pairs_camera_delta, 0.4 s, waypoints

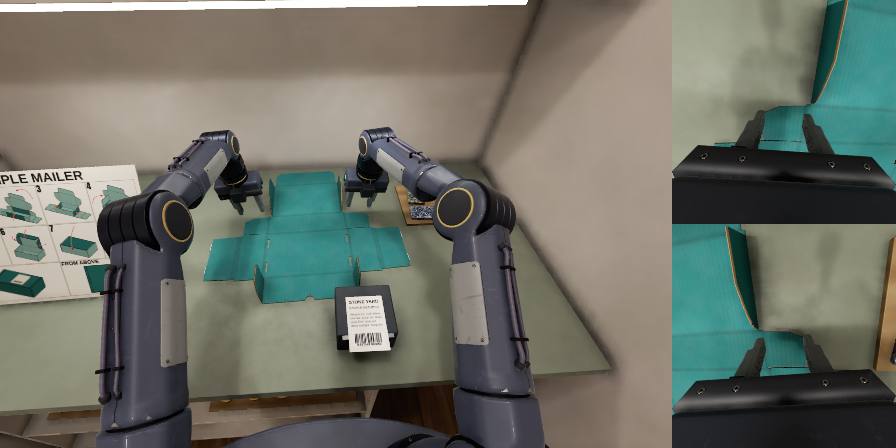R 67 -63 882, -13 54 83, 99 1 14, 50. L -241 -44 862, 9 58 81, 99 -14 -1, 50. Base. Head -4 46. Camera 1505, 0 -69 -72

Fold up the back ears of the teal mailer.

R: position x=+11 y=+32 z=-6 rotation rx=-7.8 ry=+0.9 rz=-2.0 | L: position x=-6 y=+33 z=-7 rotation rx=-7.5 ry=+0.3 rz=+0.6 | base forward=+0 left=+0 turn_left=+0.0
